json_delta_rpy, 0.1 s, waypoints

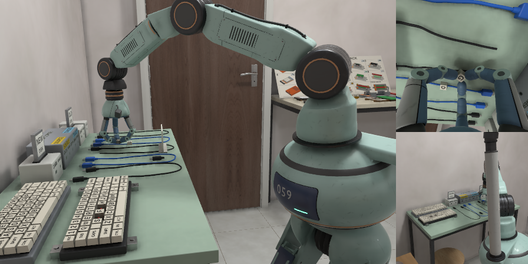R 342 -549 876, 1 0 -100, 76 -65 1, 16, tips 0 -17 132, 13 7 133, -14 8 132. Base. Camera 646 564 1173, -48 -85 -23, -87 49 -2

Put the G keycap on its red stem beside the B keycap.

{"arm": {"position": {"x": -0.1, "y": 0.0, "z": 2.7}, "rotation": {"roll": -0.3, "pitch": 0.1, "yaw": 0.5}, "grip": 0.00, "thumb": {"thumb_x": 0.0, "thumb_y": 1.7, "thumb_z": -1.2}, "index": {"index_x": -2.8, "index_y": -1.3, "index_z": -2.0}, "middle": {"middle_x": 3.0, "middle_y": -1.5, "middle_z": -1.9}}, "base": {"forward": -0.1, "left": -0.3, "turn_left": 0.0}}
